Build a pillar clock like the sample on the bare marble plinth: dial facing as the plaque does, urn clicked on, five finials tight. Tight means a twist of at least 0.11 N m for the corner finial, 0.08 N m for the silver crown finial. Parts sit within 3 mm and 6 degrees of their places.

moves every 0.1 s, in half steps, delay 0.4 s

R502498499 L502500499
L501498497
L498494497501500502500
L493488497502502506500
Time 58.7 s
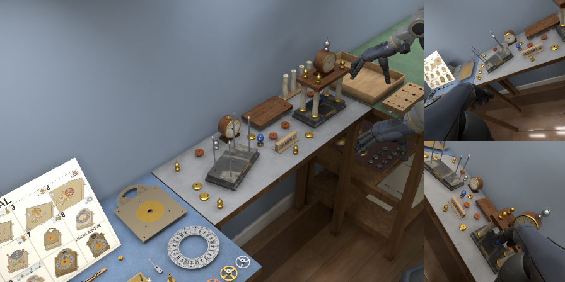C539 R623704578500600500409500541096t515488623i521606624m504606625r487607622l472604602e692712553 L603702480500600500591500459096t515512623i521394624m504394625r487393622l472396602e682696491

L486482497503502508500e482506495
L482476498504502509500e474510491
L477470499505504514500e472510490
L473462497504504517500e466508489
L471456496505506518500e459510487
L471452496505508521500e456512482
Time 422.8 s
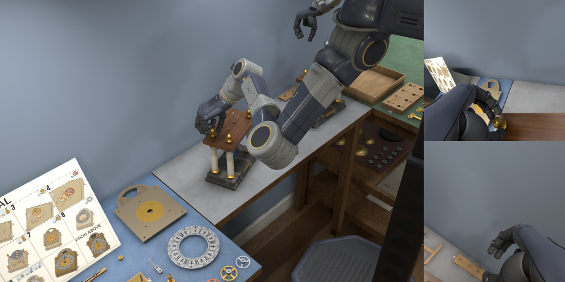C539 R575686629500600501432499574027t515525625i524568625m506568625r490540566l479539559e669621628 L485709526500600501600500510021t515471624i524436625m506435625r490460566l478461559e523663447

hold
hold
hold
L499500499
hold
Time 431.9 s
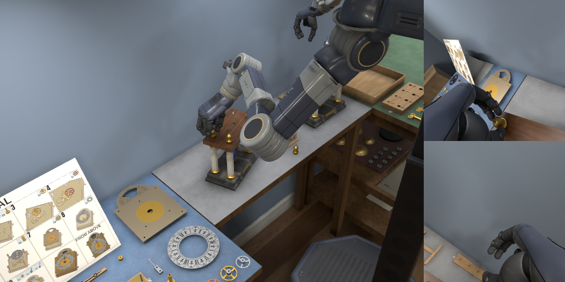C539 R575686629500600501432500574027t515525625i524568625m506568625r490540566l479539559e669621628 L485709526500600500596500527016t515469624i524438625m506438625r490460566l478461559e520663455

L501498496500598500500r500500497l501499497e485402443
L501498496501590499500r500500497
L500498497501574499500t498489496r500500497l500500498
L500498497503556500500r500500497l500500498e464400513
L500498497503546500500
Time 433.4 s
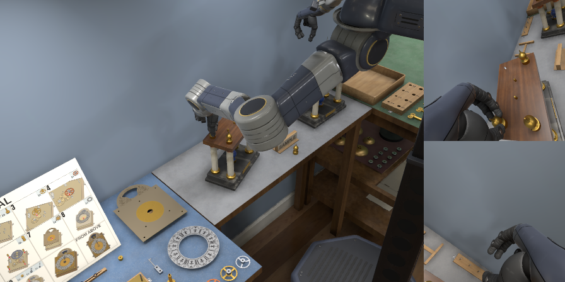C539 R575686629500600501432499574027t515525625i524568625m506568625r490540566l479539559e669621628 L486710525500600500491500400011t517465623i524440625m506439625r490458556l478458551e515637435

L500498500499606499500e462476615
L501496501499606499500e472468613
L501496501500606500500
L503496503500600500500e493480591
L504496501497592500500
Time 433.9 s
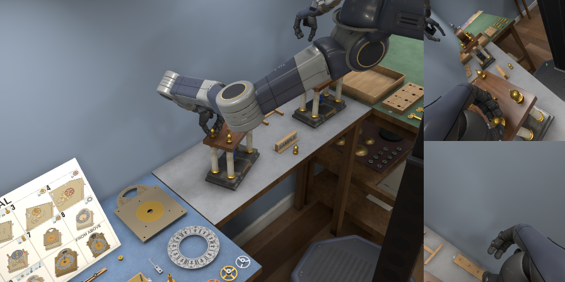C539 R574686629500600501432499574027t515525625i524568625m506568625r490540566l479539559e669621628 L485710525500600500414500449011t517465623i524440624m505439625r490457556l478458551e505638457

L504496501497568500500
L503496500499532499500
Lt496490497
hold
hold
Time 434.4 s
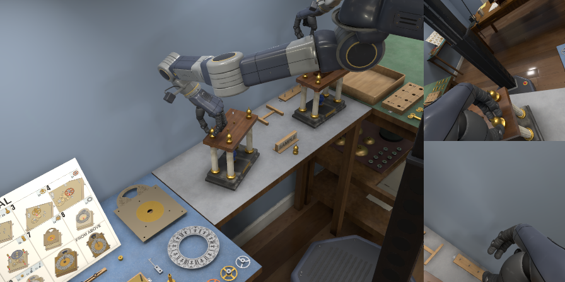C539 R574686629500600501432500574027t515525625i524568625m506568625r490540566l479539559e669621628 L485710526500600501408500540011t516466623i524441624m505439625r490457556l478458551e501632481

L504498498499490501500t499494498i500502499m500504498
L504498498499472501500t501500500i500499500m500501500
L504498498501440501500t501501500i500498500m500499500e499504466
L503498497501410501500t501502500i500497501m500498500
L501498496500398500500i500498500
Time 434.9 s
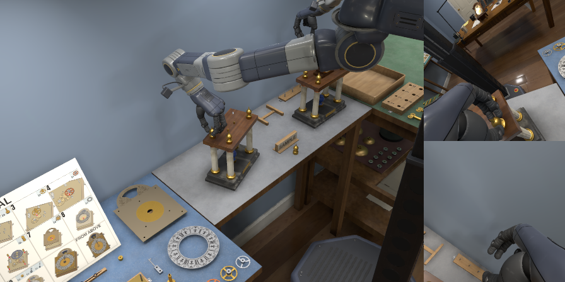C539 R574686629500600501432499574027t515525625i524568625m506568625r490540566l479539559e669621628 L485710526501600500415501552011t515466623i523441624m505439625r490457556l478458551e501632484

L501500496501396499500e514520407
L501500496501396501500
L503500497500396500500e532518397
L503498497500396500500e538508399
L503498497501396501500
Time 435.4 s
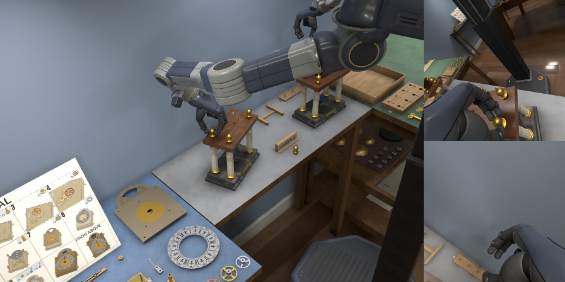C539 R575686630500600501432500574027t515525625i524568625m506568625r490540566l479539559e669621628 L485710526500600499400500492016t516469624i524438625m506437625r490457556l478458551e501635471

L503500497501400501500i500501500e543498417
L503500500501404501500
L501498499501420501500e511454461
L501498499501440501500
L501500499500450500500i499501500
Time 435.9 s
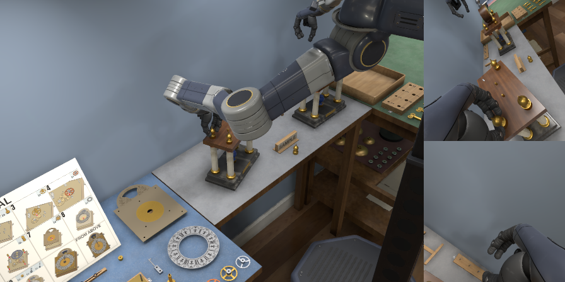C539 R575686629500600501432499574027t515525625i524568625m506568625r490540566l479539559e669621628 L485709525500600499453499412017t516469624i524437625m506436625r490457556l478458551e510638443

L500500500500452500500e492460500
L503498500501454499500e503494494
L506498500501452499500i500502499e516538488
L504500498500448500500
L500498497499446501500
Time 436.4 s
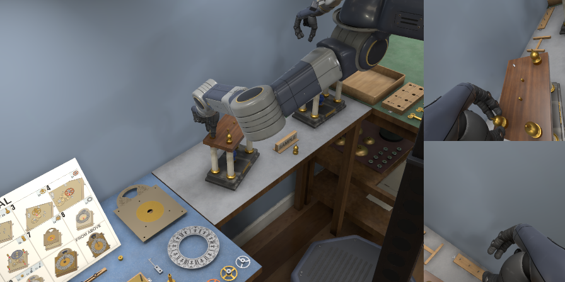C539 R575686629500600501432500574027t515525625i524568625m506568625r490540566l479539559e669621628 L485710525500600499520499402017t516469624i524437625m506436625r490457556l478458551e513627433

L499498499499436501500i499500500
L499500499499416501500i499500500e527600530
L500500500500400503500i500501500
L500498500500396503500e504586582
L500498500499398501500
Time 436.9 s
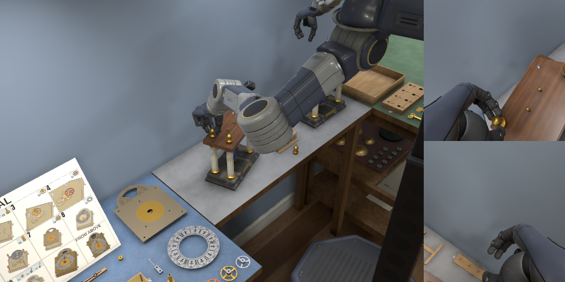C539 R575686629500600501432499574027t515525625i524568625m506568625r490540566l479539559e669621628 L486710525501600500562499422016t516469624i524438624m506436625r490457556l478458551e518637431

L501500499497408500500e483542596
L503502500497430500500t500498499i500499500e481518574
L503500500499466501500
hold
L503500497499500499500t500498500
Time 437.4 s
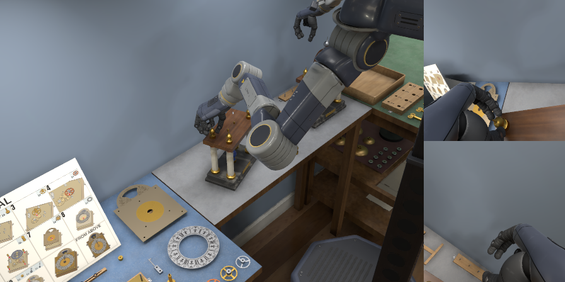C539 R575686629500600501432499574027t515525625i524568625m506568625r490540566l479539559e669621628 L485709526500600501600500500018t515470624i524439624m506436625r490457556l478458551e522661447

hold
hold
L500500500500502500500t500502501i500497501m501500500r500503510l501503508
L499500501500506500500t500496499i499500500m501503499
L499500499500512500500t501490497i499504499m500506498r500501505l501501504
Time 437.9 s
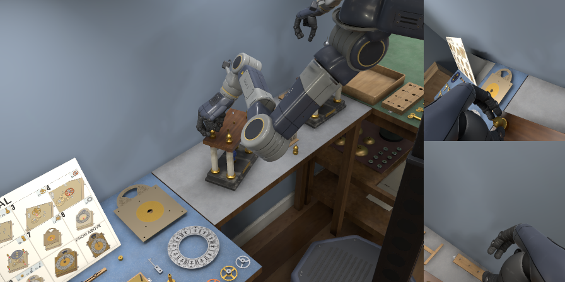C539 R575686629500600501432500574027t515525625i524568625m506568625r490540566l479539559e669621628 L485709526500600500595500532017t515469623i524438624m506436625r490457556l478458551e520664456

L501498499501524501500t501486495i499507498m500507497r500500497l501499498
L500498497501556501500t501487496r500500497e502470442
L498498496500588500500m500505498r500500497l500500498
L498498496501604499500r500500497l500500498e503432408
L500498497501604499500l500500498
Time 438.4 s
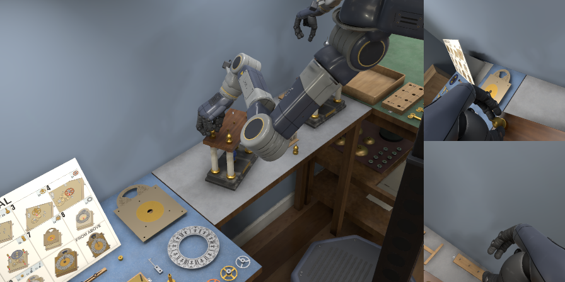C539 R575686630500600501432500574027t515525625i524568625m506568625r490540566l479539559e669621628 L485710526500600499596500527014t515468623i523438624m506439624r490460564l479461558e520663455

L500498497501596499500r500499497l500499498e486406444
L500500497501586499500i500504499l500499498e470390470
L500498497503574500500
L500498497503558500500t499488496r500499498l500499498
L499498499501546501500
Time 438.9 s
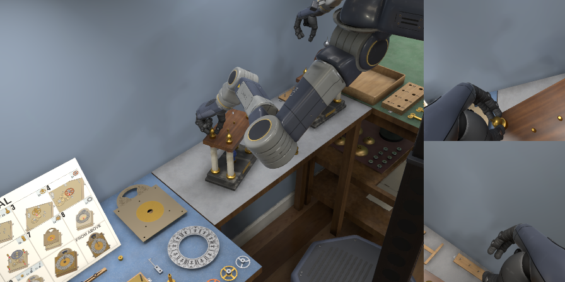C539 R575686629500600501432500574027t515525625i524568625m506568625r490540566l479539559e669621628 L486710526501600499587499452012t516466623i523440624m506440624r490459559l479460554e520649435

L499498499501542501500
L499498499500540500500e497506506
L497498500500546500500e517564491
L497498500501558499500e524600498
L499498499503568500500e516590515
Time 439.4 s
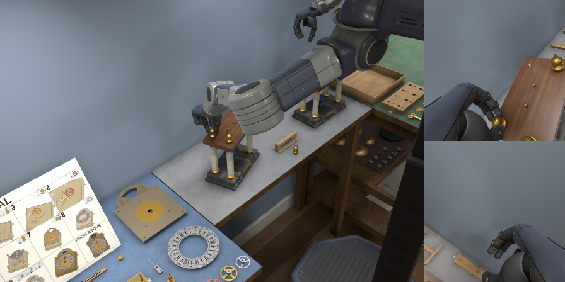C539 R574686629500600501432500574027t515525625i524568625m506568625r490540566l479539559e669621628 L486710526500600499541499409011t517466623i524440624m506440624r490458556l478459551e512623434

L499498499503578500500
L500498500500592500500t498489497i499505499m500506498r499499500
L500498500500602500500e451504588
L500498500500606500500
L500498500500606500500e454484610
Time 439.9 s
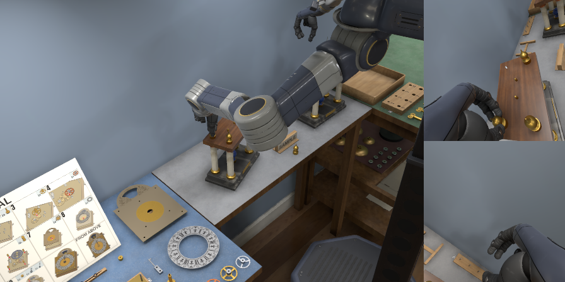C539 R575686629500600501432499574027t515525625i524568625m506568625r490540566l479539559e669621628 L485710525500600500492500400011t517465623i524439624m506439624r490458556l478459551e515637435

L501498501499606499500
L501498501499606499500e471472617
L503498500499606499500
L503498500500602500500t498491497e491476592
L503498500500592500500
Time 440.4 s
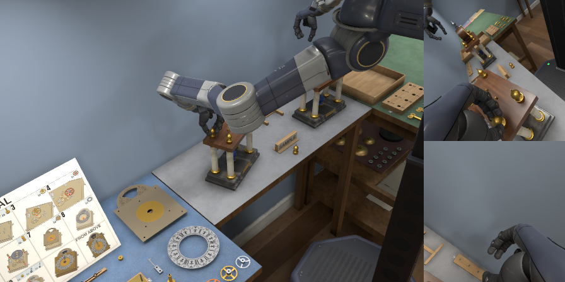C539 R574686629500600501432500574027t515525625i524568625m506568625r490540566l479539559e669621628 L485710525499600500415500447011t516465623i524439625m507439625r490457556l478458551e505638457

L501498499500570500500t498491497m500506498
L501498499499534499500m500505498
Lt498492497i499504498
L503498497499500501500
hold
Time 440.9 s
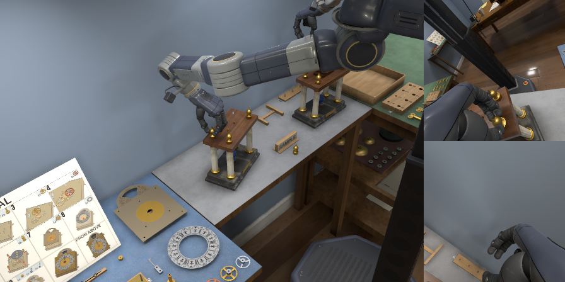C539 R574686630500600501432500574027t515525625i524568625m506568625r490540566l479539559e669621628 L485710526500600501408500539011t516465624i524439625m507439625r489457556l478458551e501632481

Lt499489497i499504499m499506498
L501498499500496500500t500494499i500502500m500503499
L501498499500484500500t500499500i500501500m500501500
L503500497500460500500t500502500i500499500m501499500e501502482
L503500497501428501500t500502500i500498500m500498500
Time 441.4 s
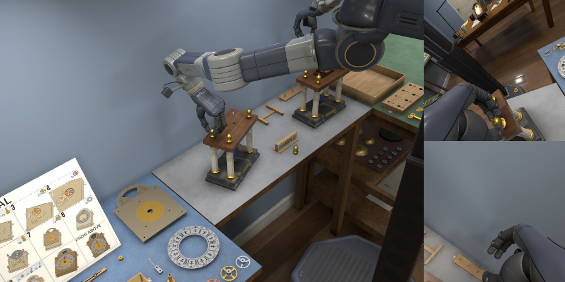C539 R574686629500600501432500574027t515525625i524568625m506568625r490540566l479539559e669621628 L485710526500600500415500553012t515466623i523440624m507439625r489457556l478458551e501632484

L501500496501404501500
L501500496501396499500e510518412
L501498496501396499500
L503498497500396500500t500501500r500501501l500501501e525516398
L501498499500396500500
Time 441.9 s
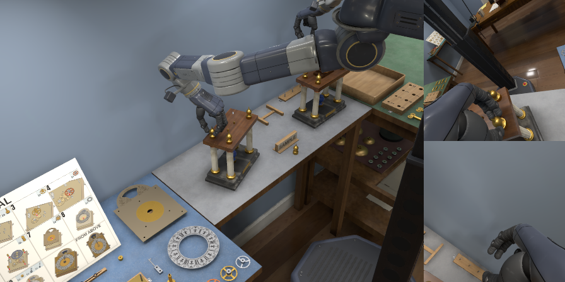C539 R575686630500600501432500574027t515525625i524568625m506568625r490540566l479539559e669621628 L485710526500600500403500524015t514468624i524438625m507437625r489457556l478458551e501633479

L501498499501396501500e541508399
L504500498501396501500
L503498497501400501500e539490425
L503498500501410501500e523470448
L503498500500430500500e504452471
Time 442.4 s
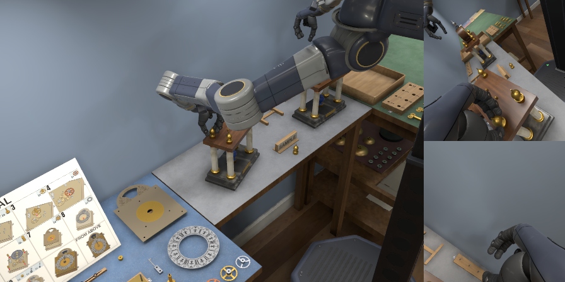C539 R575686629500600501432499574027t515525625i524568625m506568625r490540566l479539559e669621628 L485710525500600499427500431017t514469624i524437625m507436625r490458557l478459551e506638452

L501500499500444500500
L500500500501450501500
L503500500501452501500e496476499
L506498500501452499500e510518493
L504498498501448499500t501501500m500499500r500500502l501500502
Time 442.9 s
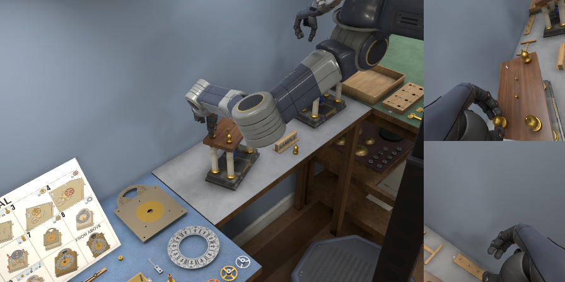C539 R575686629500600501432499574027t515525625i524568625m506568625r490540566l479539559e669621628 L485710525500600499505499400018t514469624i524437625m507436625r490458557l478459552e514632434

L501498499500446500500
L500498500499444501500i500499500l501501503
L500500500499428501500t500501500r500500502l501501504
L500500500499408501500t500501500i500498500e525606544
L499498499499396501500r500500502l500500504
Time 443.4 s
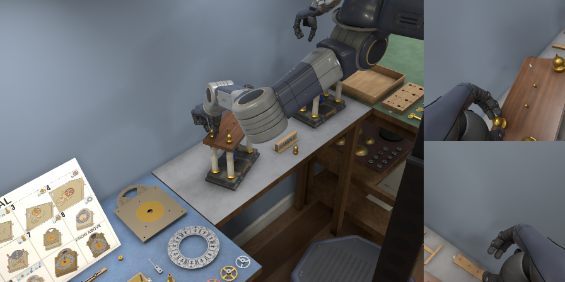C539 R574686629500600501432500574027t515525625i524568625m506568625r490540566l479539559e669621628 L485710526501600500550499413018t515469624i524437625m507436625r490458557l478460552e516631431

L500498500499394501500i500499501r500500502l500500502e497576589
L501500499499402501500r500500502l500500502
L503502500497414500500t500501500r500500502e481530589
L504502498497448500500r500500502
L503500497497482500500
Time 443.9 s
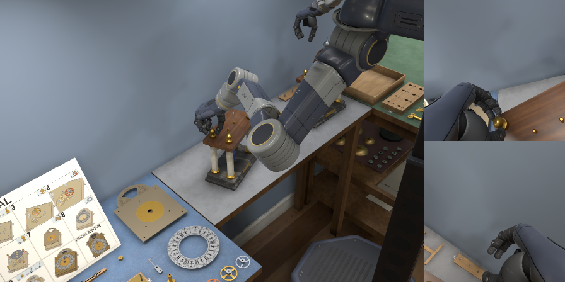C539 R575686629500600501432500574027t515525625i524568625m506568625r490540566l479539559e669621628 L485709526501600500596500471020t515471624i524435625m507435625r490458561l479461557e523656439

Lr500500502
L503500497r500501501
Lr500501501
L501500499500500500500r500501501
Lt500496501i500504500m500504500
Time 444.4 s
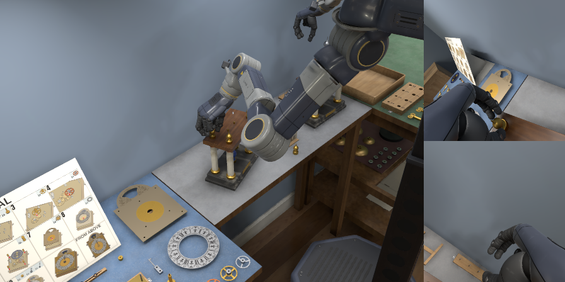C539 R574686630500600501432500574027t515525625i524568625m506568625r490540566l479539559e669621628 L485710526500600500595500532022t515472624i524435626m507435625r490458564l478461559e520664456

L501500501500502500500
L503500500500508500500t500498500i500502499m500501500
L501498499500516500500t500495498i500504499m500502499
L501498499500538500500t500498500i500501500m500501500e498482463
L500498497500570500500t500499500i500499500
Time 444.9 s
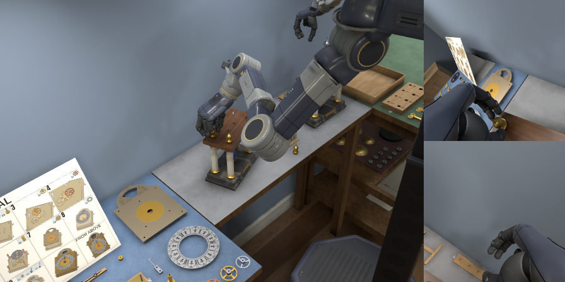C539 R575686629500600501432500574027t515525625i524568625m506568625r490540566l479539559e669621628 L485710526500600500595500532021t515471624i524436626m507436625r490460566l478461559e520664456

L501498496501594499500t501493498i499501499m500503499r500500499e506444408
L501500496501602499500t501488496i499504498m499505497r500500497l501500497
L501500496501600499500t500490497m499504498e493412428
L501498496503592500500t498490497m500505498r500500497
L500498497503584500500t498488496i499504499m500506498r500500497l501499498e465384479
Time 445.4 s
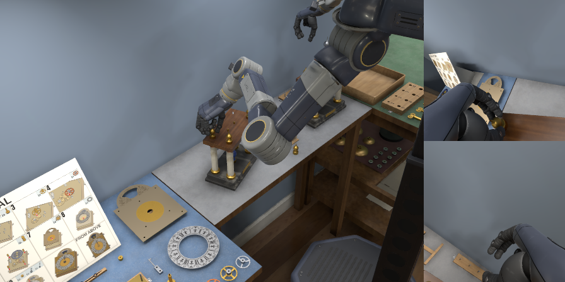C539 R575686630500600501432500574027t515525625i524568625m506568625r490540566l479539559e669621628 L485710526500600499600500501015t515469625i524440625m507438625r490460566l478461559e521660448

L500498497503568500500i499505499m500507497l501499498
L499498499503552500500t498488496r500500497l500500498
L497498497500546500500l500500498e470430527
L496498499499544501500t498489497m500506498r500499497l500500498e489482512
L496498499500546500500t497491497i500504499l500499498e512548492
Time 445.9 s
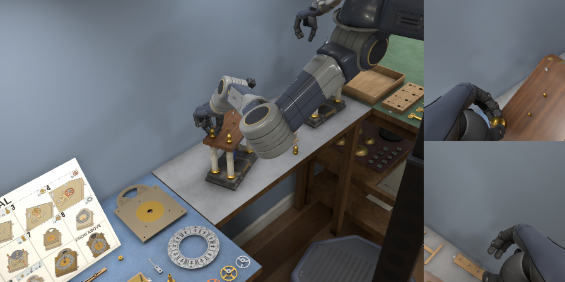C539 R575686629500600501432499574027t515525625i524568625m506568625r490540566l479539559e669621628 L486710526501600499562499422011t517466624i523441624m506439625r490460562l479460556e517635432

L497498497501554499500t497491497i500503499m500505498r500499498l500499498
L497498497503562500500t496493498i500502499m500503499r500499498
L496498499503568500500t496495498i500501499m500502499l500499499
L497498500500582500500t496496499r500498499
L497498500500596500500m500504499e462514574
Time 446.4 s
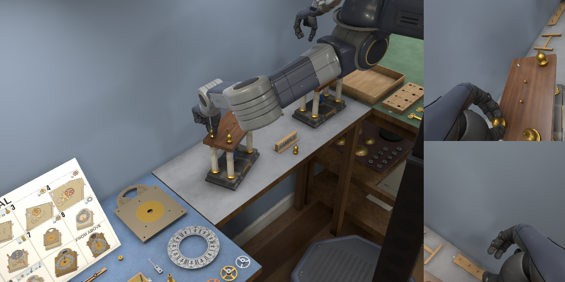C539 R575686630500600501432499574027t515525625i524568625m506568625r490540566l479539559e669621628 L486710526500600499521499402011t517466624i523441625m506439625r490459558l479460553e513626434

L499498501500604500500t496494498i499503499m500506498
L499498501500604500500t497492497i499504499e455494605
L501498501500604497500t499492498i499505499
L501498501499606499500t500493498e470484619
L501498501500606500500
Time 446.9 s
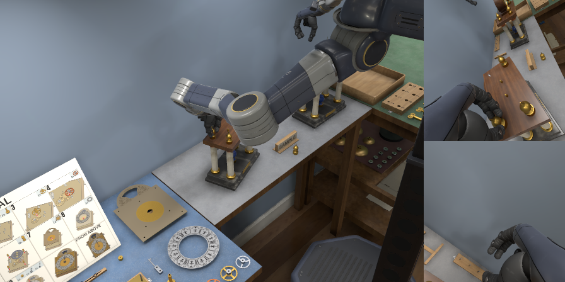C539 R575686629500600501432499574027t515525625i524568625m506568625r490540566l479539559e669621628 L485710525500600500451500413012t516466624i524440624m507438625r490457556l478458551e510637443

L501498501500604500500t500494498m499504499e490482600
L503498500499596499500t500495499i499504499m499503499
L503496500497582500500t500496499
L503498500500548500500i499503499m500503499r499500501l501500501
L501498499500518500500t500497499i499503499m500502499r499501501l501501501
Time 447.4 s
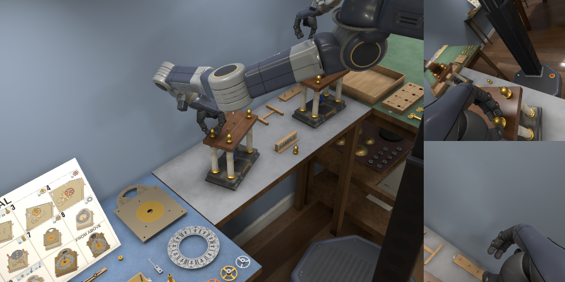C539 R574686629500600501432499574027t515525625i524568625m506568625r490540566l479539559e669621628 L485710526500600501400500493012t514466624i524440625m507439625r490457556l478458551e501634471

Lt499498499i499502499r500501502l501501502
Lr500501502l500501502
L501498499500498500500t500498500m500501500
L501498499500488500500t500499500i500501500r500500499l500500499e500496500
L501498499500472500500t500501500i500499500m500499500
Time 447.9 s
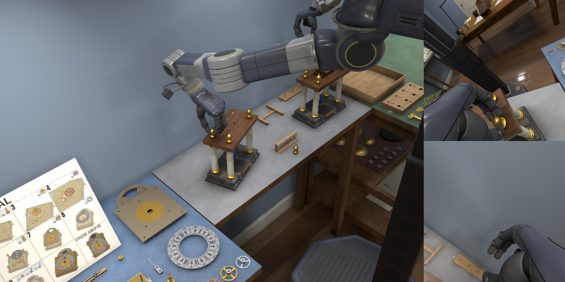C539 R575686629500600501432500574027t515525625i524568625m506568625r490540566l479539559e669621628 L485710526500600501413500549012t515467624i523439625m506439625r490457557l479458552e501632483

L503500497500440500500t500502500i500498500m500498500
L503500497500410500500t500503500i500497500m500497500e503516438
L501500496500398500500m500498500
L501498496500396500500i500499500r500500502l500500501e514516405
L504498496501396501500t501501500r500501504
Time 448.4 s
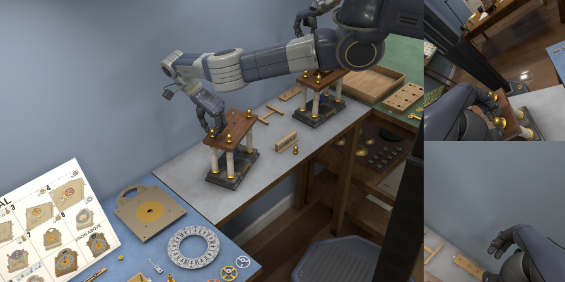C539 R575686629500600501432499574027t515525625i524568625m506568625r490540566l479539559e669621628 L485710526500600500408500540014t514467624i523438625m506438626r490458558l478459552e501632482

L503498497501396501500t501501500m500499500r500501503l501501505e532514394
L503498497503396500500i500499500l500501504
L504500498503396500500t500501500r500500502e541502408
L503500500501400501500l500500502
L501498499500406500500r500500502e524462441
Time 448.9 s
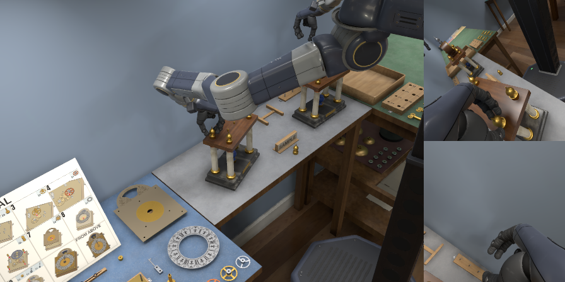C539 R574686629500600501432500574027t515525625i524568625m506568625r490540566l479539559e669621628 L485710526500600499413499450020t515470624i523436625m506436626r490459559l478459553e504636458

L503498500500422500500r500500502l501500502
L503500500501442501500r500500502e494444489
L503500500501454501500r500500502
L504498498500458500500r500500502l500501501e488452508
L506498500500458500500e497490503
